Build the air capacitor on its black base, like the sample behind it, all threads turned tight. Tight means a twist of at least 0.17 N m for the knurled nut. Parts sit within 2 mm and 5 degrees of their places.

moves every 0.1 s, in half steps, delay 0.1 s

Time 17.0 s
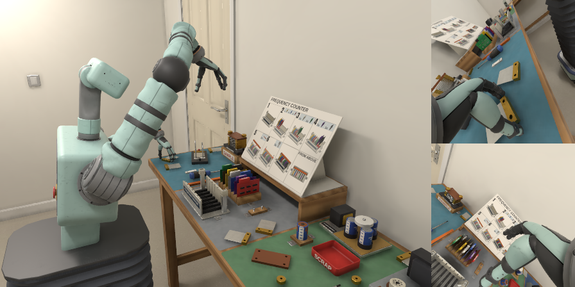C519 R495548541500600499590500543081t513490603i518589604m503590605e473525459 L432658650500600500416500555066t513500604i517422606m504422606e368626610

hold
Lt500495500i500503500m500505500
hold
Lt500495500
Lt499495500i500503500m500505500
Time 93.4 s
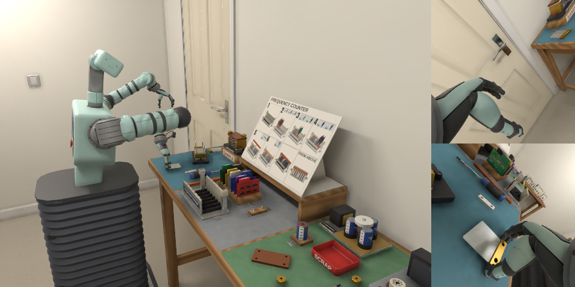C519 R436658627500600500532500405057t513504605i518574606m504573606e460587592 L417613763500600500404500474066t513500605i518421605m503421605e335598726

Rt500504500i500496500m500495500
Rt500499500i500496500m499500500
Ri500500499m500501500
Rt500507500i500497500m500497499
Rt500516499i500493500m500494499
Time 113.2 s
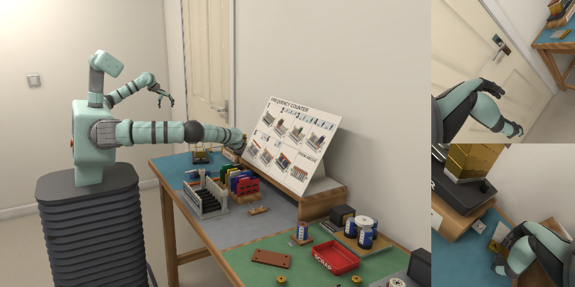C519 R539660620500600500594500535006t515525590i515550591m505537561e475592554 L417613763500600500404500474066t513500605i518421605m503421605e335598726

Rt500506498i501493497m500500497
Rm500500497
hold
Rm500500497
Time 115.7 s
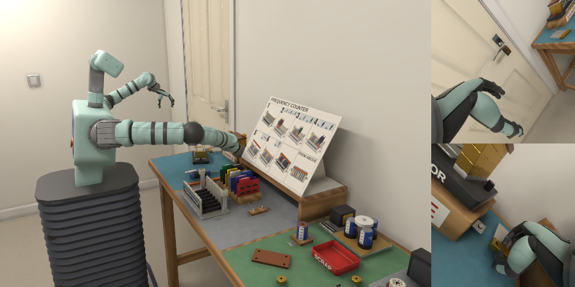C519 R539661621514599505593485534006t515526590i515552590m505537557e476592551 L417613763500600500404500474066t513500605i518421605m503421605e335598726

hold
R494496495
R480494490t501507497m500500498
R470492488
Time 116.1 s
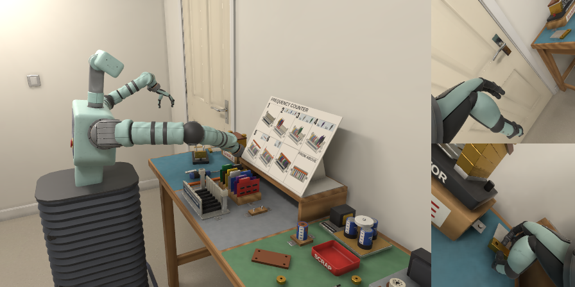C519 R537661620514599505593485534005t515526590i516551591m505537555e476591549 L417613763500600500404500474066t513500605i518421605m503421605e335598726

R467490486
R463488488i500494498m500501498
R461482489
R459476493
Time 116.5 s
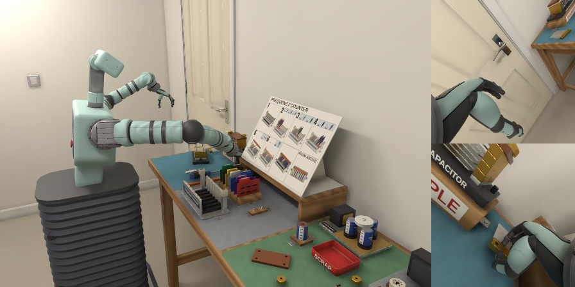C519 R530659618515599505593484534006t515526590i515551592m505538553e476588544 L417613763500600500404500474066t513500605i518421605m503421605e335598726

R458472495
R460470496500500500500
R463472497
R474480498
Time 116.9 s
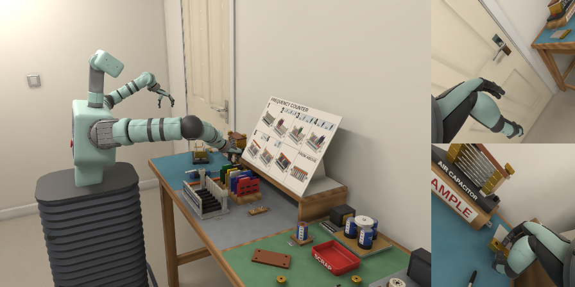C519 R521653617515599505593484534006t515526591i515551592m505538552e475583540 L417613763500600500404500474066t513500605i518421605m503421605e335598726

R487488498
R496494498
hold
hold
R475494496500504500500
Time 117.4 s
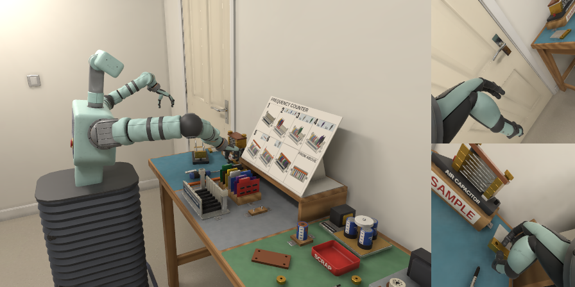C519 R520652618515599505593484534006t515526591i515551592m505538552e475582540 L417613763500600500404500474066t513500605i518421605m503421605e335598726

R452492494500510500500
R434490494500516500500
R425488494500520500500
R420488494499520502500
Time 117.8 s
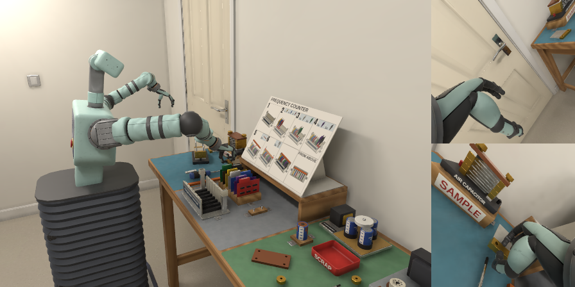C519 R509651617515599504596484525006t515526591i515551592m505538552e475578541 L417613763500600500404500474066t513500605i518421605m503421605e335598726

R419490496499520502500
R419492496499520502500e494464548
R419492497499522502500e488450565
R420494507499526502500e482452581
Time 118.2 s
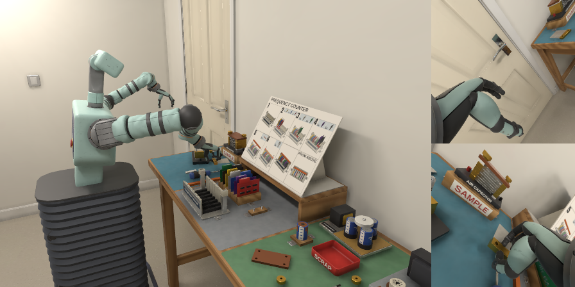C519 R491649616515599502598485510006t515526591i515551592m505538552e473571551 L417613763500600500404500474066t513500605i518421605m503421605e335598726

R422498517499528502500e475460595
R423502524499530502500e470476601
R426504528499530502500
R427504530499530502500
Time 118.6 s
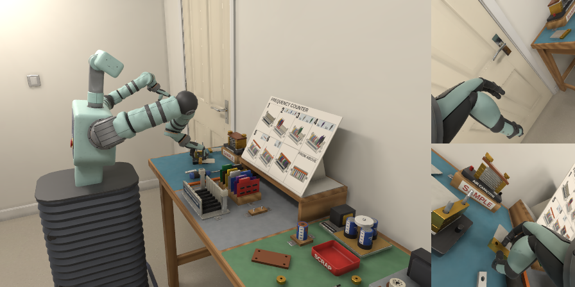C519 R475650620514599499598485489006t515526591i515551592m505538552e468565571 L417613763500600500404500474066t513500605i518421605m503421605e335598726

R427504530500530500500
R427504530500530500500
R427506530499530502500
R432510529499528502500
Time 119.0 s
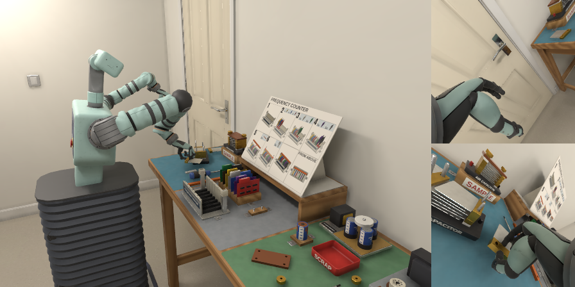C519 R459651628514599495593486467006t515526591i515551592m505538552e460569588 L417613763500600500404500474066t513500605i518421605m503421605e335598726

R441514524502526501500
R459520515502518501500
R476524508500508500500
R488526501500504500500
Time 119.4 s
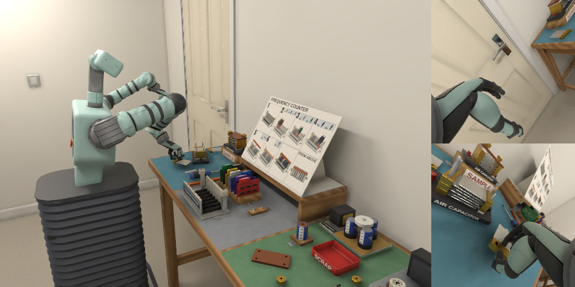C519 R447656633512599493587486452006t515526591i515551592m505538552e455575597 L417613763500600500404500474066t513500605i518421605m503421605e335598726

R496522500
R498512499e504522500
Re503510499
hold
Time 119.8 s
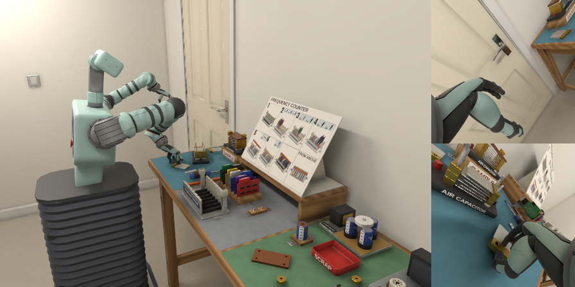C519 R446660633512599493586486451006t515526591i515551592m505538552e455579598 L417613763500600500404500474066t513500605i518421605m503421605e335598726

hold
Rt501505498i501495497
Rt500502499i500498499
Rt500499500i500501500
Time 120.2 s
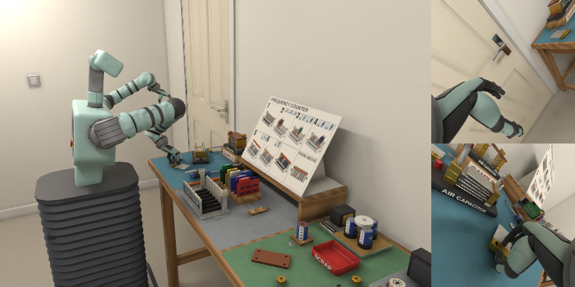C519 R446660633512599493586486451006t515526591i515551592m505538552e454579598 L417613763500600500404500474066t513500605i518421605m503421605e335598726

Rt500499500i500502500
Rt500498500i500503500
Rt500497500i500503500
Rt499494500i499506500m500500502
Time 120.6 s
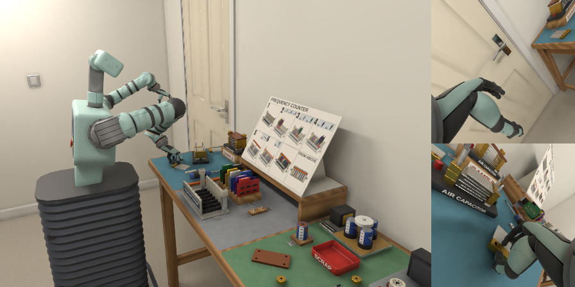C519 R447660633512599493586486451008t515525591i515553592m505538552e454579598 L417613763500600500404500474066t513500605i518421605m503421605e335598726

Rt499491500i499509500m500499505
Rt499493500
Rm500500505
Rm500500505
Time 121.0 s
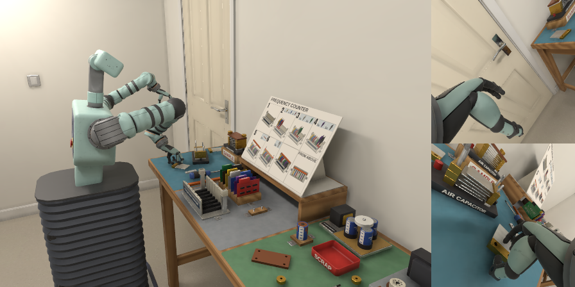C519 R447660633512599493586486451020t514517591i514562592m505537557e454579598 L417613763500600500404500474066t513500605i518421605m503421605e335598726

Rm500500505
hold
hold
R499494497
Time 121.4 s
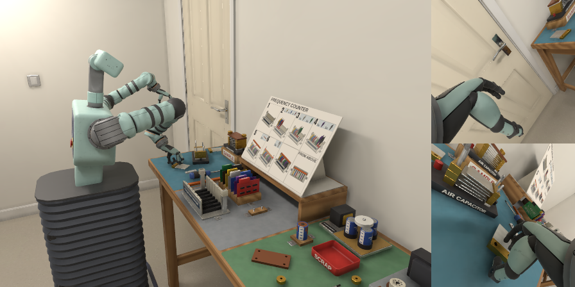C519 R447660633512599493586486451021t514516591i514563592m505537562e454579598 L417613763500600500404500474066t513500605i518421605m503421605e335598726

R499474497
R499456497502492501500
R500454496501468503500
R498460495501446503500
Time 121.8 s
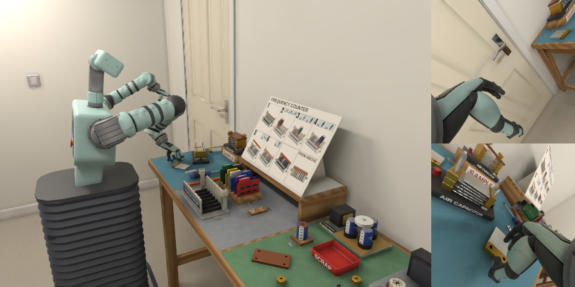C519 R447654633512599494589487456021t514516591i514563592m505537562e455572595 L417613763500600500404500474066t513500605i518421605m503421605e335598726

R497470496502436505500e521468462
R499480497501434507500
R500486496499436506500
R500490496500434504500
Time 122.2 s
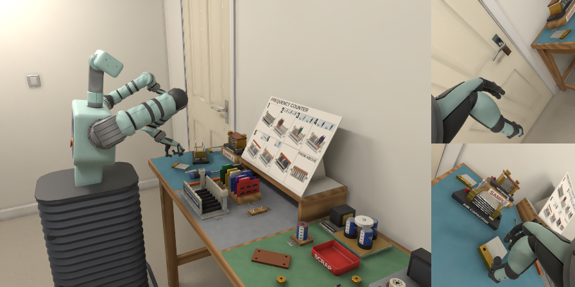C519 R446649633509600500600491502021t514516591i514563592m505537562e460565586 L417613763500600500404500474066t513500605i518421605m503421605e335598726

R499490497500434504500
R497490496499436506500
R497492496497434505500
R499494497497434505500
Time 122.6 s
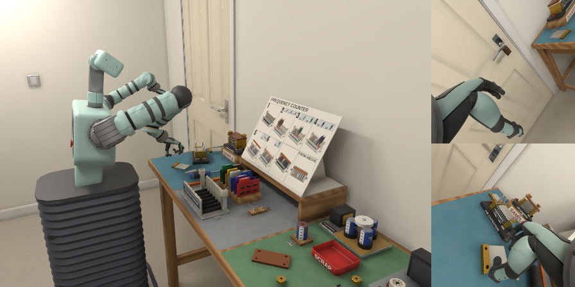C519 R446647633505600502586495550021t514516591i514563592m505537562e466562573 L417613763500600500404500474066t513500605i518421605m503421605e335598726

R499494497497436505500
R501494498496440503500
R499494497496450503500
R499496497498466504500
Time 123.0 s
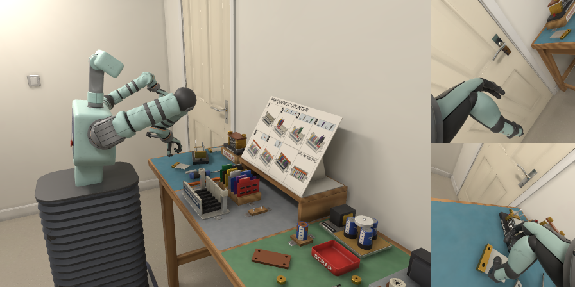C519 R446647633501600501554499584021t514516591i514563592m505537562e469562561 L417613763500600500404500474066t513500605i518421605m503421605e335598726

R499496497499482502500
hold
hold
hold
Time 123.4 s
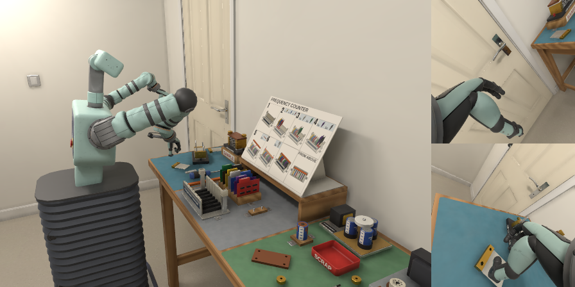C519 R446646633500600500543500590021t514516591i514563592m505537562e470562559 L417613763500600500404500474066t513500605i518421605m503421605e335598726

Rt500500501i500501502m500500501
Rt500496507i500506508m499500510
Rt501487512i501516512m498511528
Rt500478512i502521511m498537540
Rt501478506i504516505m499549532
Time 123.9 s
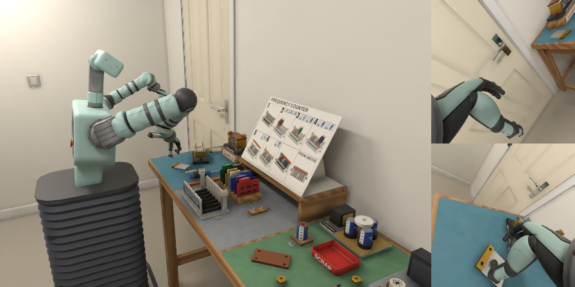C519 R446646633500600500543500590046t514504603i514579604m504546590e470562559 L417613763500600500404500474066t513500605i518421605m503421605e335598726

Rt499485501m500538516
Rt499493499i502504499m500524502
hold
hold
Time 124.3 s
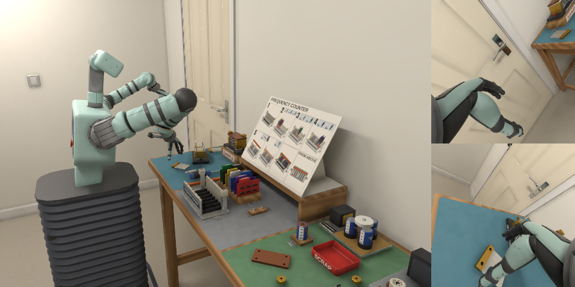C519 R446646633500600500543500590081t513490603i517587605m503587605e470562559 L417613763500600500404500474066t513500605i518421605m503421605e335598726

Rt499506501i500495500m500496499
Rt499510501i500492501m500495500
Rt500508501m500495500
Rt500505500i500496500m500494500
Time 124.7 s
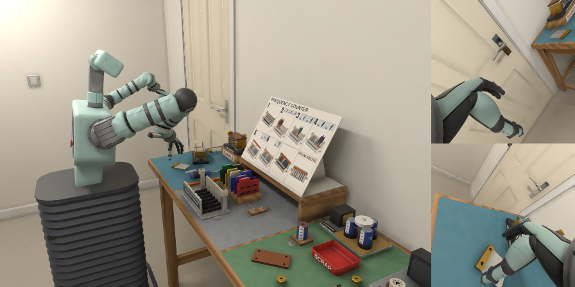C519 R446646633500600500543500590072t513498605i517581605m503584605e470562559 L417613763500600500404500474066t513500605i518421605m503421605e335598726

Rt500502500m500498500
Rt500507501i500495501m500497501
Rt500502500i500499500m500499500
Rt500499500m500498500
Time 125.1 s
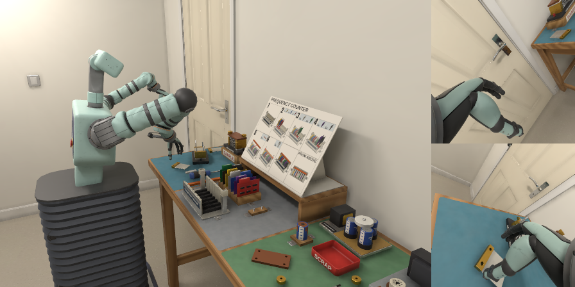C519 R446646633500600500543500590065t513501605i517578605m503580605e470562559 L417613763500600500404500474066t513500605i518421605m503421605e335598726

Rm500498500
Rt500498500
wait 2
R498512499
R498528499
R499536497
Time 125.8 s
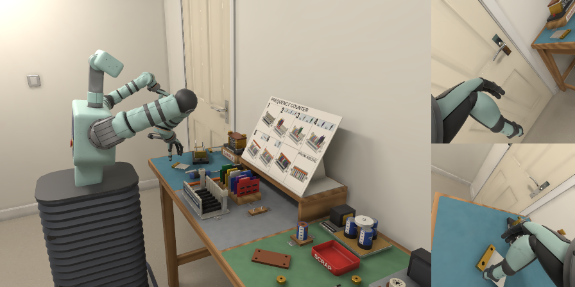C519 R446650633500600500543500590066t513500605i517578605m503578605e471564560 L417613763500600500404500474066t513500605i518421605m503421605e335598726

R499538497
R496534498
R496526498502498501500
R499514497
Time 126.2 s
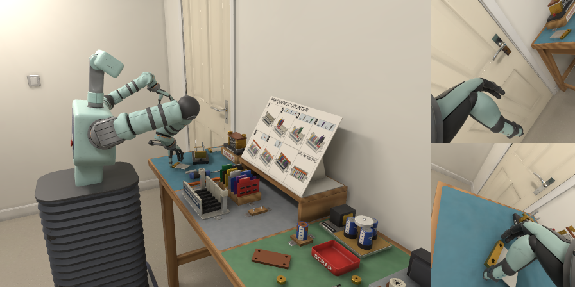C519 R446657633500600500543500590066t513500605i517578605m503578605e472571562 L417613763500600500404500474066t513500605i518421605m503421605e335598726

R499504497500500500500
hold
R499496497
Rt500501500i500497500m500497500
Rt500504500i500495500m500495500
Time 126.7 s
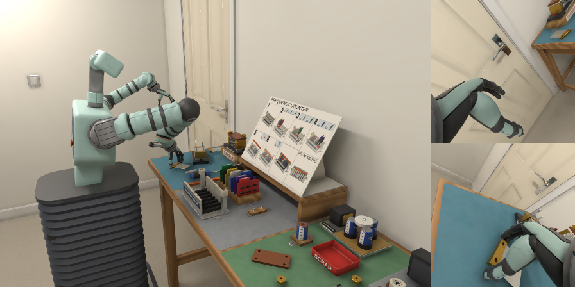C519 R446658633500600500543500590065t513500605i517578605m503578605e472572562 L417613763500600500404500474066t513500605i518421605m503421605e335598726

hold
Ri500495500m500495500
Rt500504500i500495500m500495500
Rm500495500
Rt500504500i500495500m500495500
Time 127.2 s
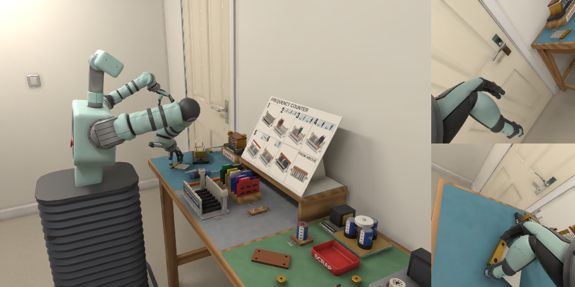C519 R446658633500600500543500590054t513504605i517571605m503571606e472572562 L417613763500600500404500474066t513500605i518421605m503421605e335598726

Rt500502500i500498500m500499500
Rt500510500i500494500m500497499
Rt501519499i500490499m500495499
Rt501520499i500488499m500494499
Rt501520498i500487499m500493499
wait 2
R499472497i500487498
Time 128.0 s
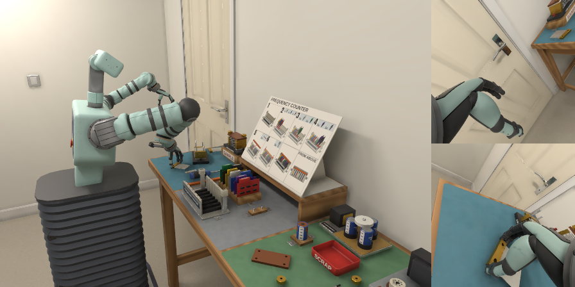C519 R446658633500600500543500590051t513506605i518569606m503570605e472572562 L417613763500600500404500474066t513500605i518421605m503421605e335598726

R499442497
R502412501500502500500
R507390508500508500500
R521386524500524500500
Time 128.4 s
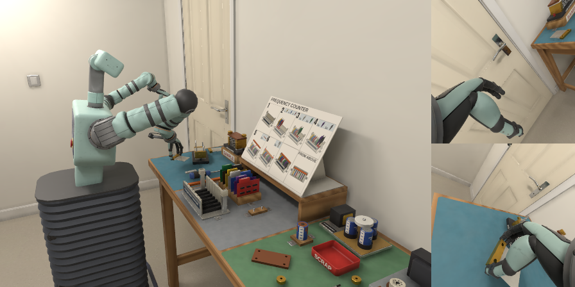C519 R447641634500600500545500589051t513506605i518569605m503570605e468558558 L417613763500600500404500474066t513500605i518421605m503421605e335598726

R539400546500542500500
R556432563500558500500
R564462574500566500500
R569484577500568500500
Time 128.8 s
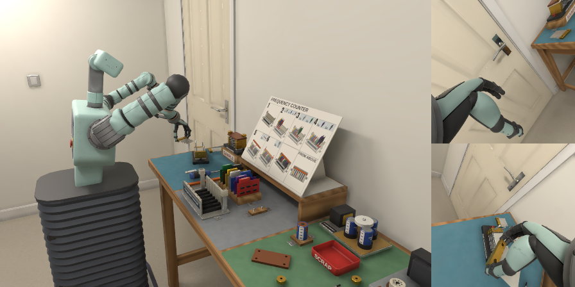C519 R458626647499600500577501564051t513506605i518569605m503570605e462549567 L417613763500600500404500474066t513500605i518421605m503421605e335598726

R569498577501570498500
R566510573501568498500
R561520566499562497500
R539534542502542496500
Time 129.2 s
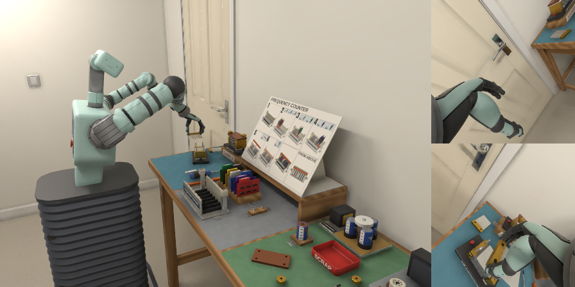C519 R473628664498600499598502519051t513506605i518569605m503570605e454556589 L417613763500600500404500474066t513500605i518421605m503421605e335598726

R516540517502518496500
R504526500
hold
hold
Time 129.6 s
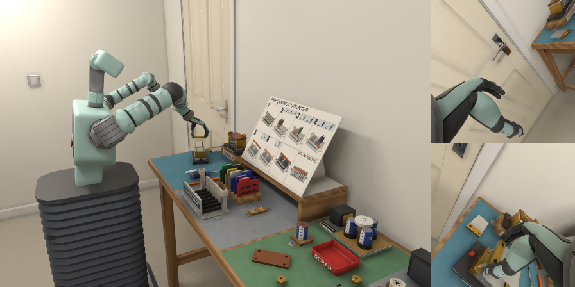C519 R475633666499600500599501511051t513506605i518569605m503570605e453561593 L417613763500600500404500474066t513500605i518421605m503421605e335598726

R499498497
hold
R499500497498500499500
R499502497495502497500
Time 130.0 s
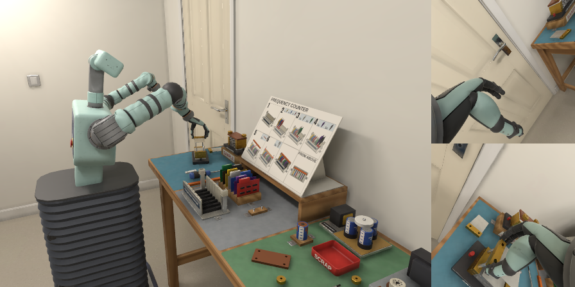C519 R475634666499600499599501511051t513506605i518569605m503570605e453561594 L417613763500600500404500474066t513500605i518421605m503421605e335598726

R499504497
R497504496
R497506496
R500506496
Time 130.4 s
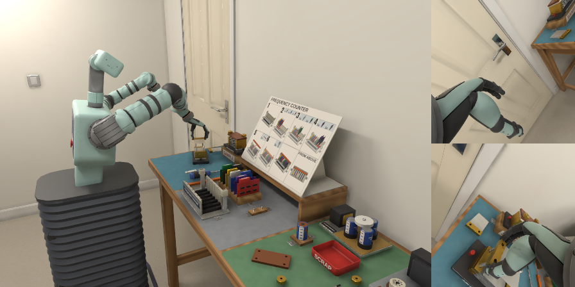C519 R475636666500600497599500510051t513506605i518569605m503570605e452562595 L417613763500600500404500474066t513500605i518421605m503421605e335598726

R500502496
hold
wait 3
R499502497
R499510497
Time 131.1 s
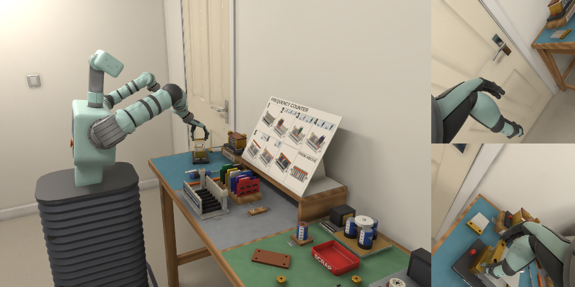C519 R475636666500600497599500510051t513506605i518569605m503570605e452563595 L417613763500600500404500474066t513500605i518421605m503421605e335598726

R499512497
R499512497
R497518496
R497524496
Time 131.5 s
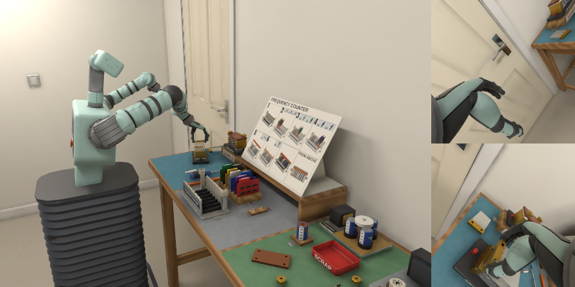C519 R475640666500600497599500510051t513506605i518569605m503570605e452566596 L417613763500600500404500474066t513500605i518421605m503421605e335598726

R499522497
R499514497
hold
hold
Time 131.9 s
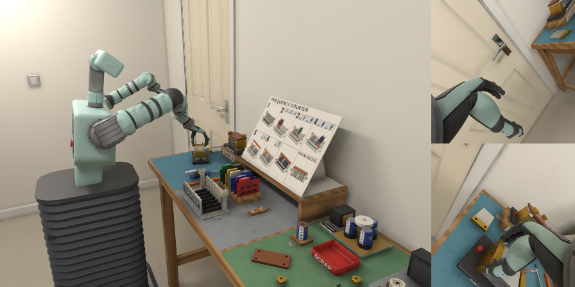C519 R475645666500600497599500510051t513506605i518569605m503570605e453568597 L417613763500600500404500474066t513500605i518421605m503421605e335598726

hold
R499498497 Lt500501500i499499500m500505499
Lt500504500i498495500m500522493
Lt500508499i496492499m501535478
Lt500509499i496494499m501535466
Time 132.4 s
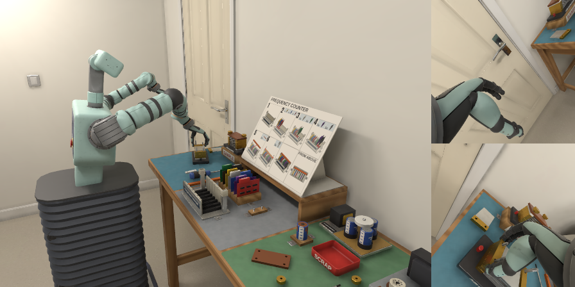C519 R475645666500600497599500510051t513506605i518569605m503570605e453568597 L417613763500600500404500474063t512502605i516418605m503435602e335598726

Lt500507499i497495499m501521466
hold
hold
Lm500501496
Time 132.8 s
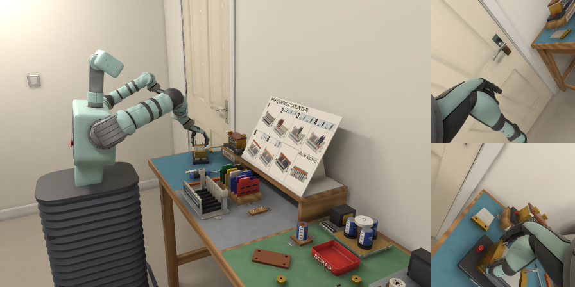C519 R475645666500600497599500510051t513506605i518569605m503570605e453568597 L417613763500600500404500474060t512510603i513411604m505463565e335598726

hold
Rt501517499i499489499m501494499 L498496495t500494501i500506501
Rt500507500i499496500m500497500 L504500478500504500500t500491499i500511497
Rt500499500i500501500m500501500 L514504453500512500500t500487495i500515490
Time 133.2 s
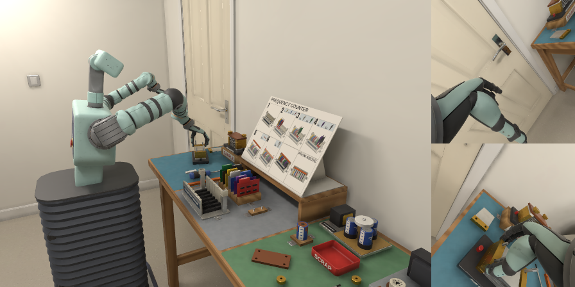C519 R475645666500600497599500510051t513506605i517569605m504570605e453568597 L418614761500600500403500475052t513505604i513418605m505464562e335598726

Rt500499500 L525510423500520500500t500487488i500513486
R500496496t500499500i501502500m500502500 L533516398500526500500t500489488i500510490
R500476496t500498500i500502500m500502500 L535520385500528500500t501489491i501510495e513524500
R499450497t500496500i500505500m500505500 L537520380500530500500t501489496i501509499e524528501
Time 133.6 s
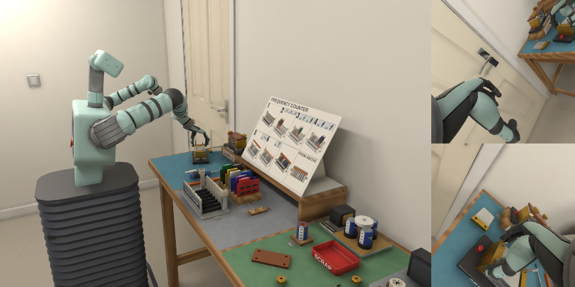C519 R475643666500600497599500510056t513503605i518571605m503572605e453567596 L424618741500600501400500492029t513490592i513434592m505464562e335601726

R499418493t500494500i500507500m500507500 L538520378498532499500t500497499i500501499
R502390483500504500500t500497500 L538520378498532499500t500499499i500501500
R514394453500512500500t500500499 L539520377498532499500t500498499i500502500
R527418419500518500500t500501500 L539520377498532499500e562534497
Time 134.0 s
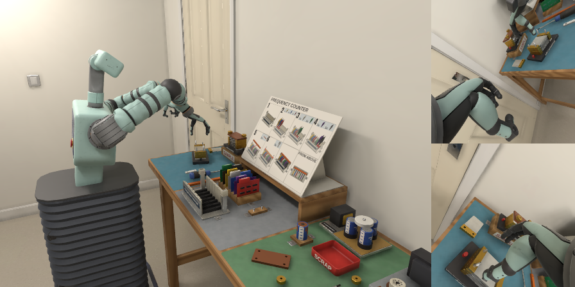C519 R476623662501600498600500506067t513499605i518578605m503578606e452554590 L433623715500600501401500516022t513485591i514438591m505464562e343606727

R535454394500524500500t500501500e529460423 L539520377498530499500t500497500e570538495
R539486381500528500500 L541520377500530500500t500498500i500503500e577536489
R544504377500530500500 L541520377500532500500t500500501i500500501e584536484
R543508374500532500500 L540520379498532499500t500499500i500502500e588536477
